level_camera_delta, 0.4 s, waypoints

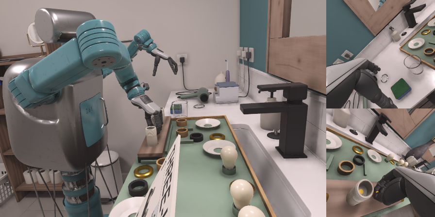R -59 294 728, 1 100 0, 68 -1 -73, 4, tips 15 37 124, 23 54 125, 6 57 126. L -5 142 1178, 0 100 0, -99 0 11, 96, tips 15 12 123, 21 -106 124, 4 -106 125. Base. Camera 368, -3 28 96, 100 9 0

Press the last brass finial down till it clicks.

R499470500500500501553t500471501i501529501m500528500 L501500500 B500500500
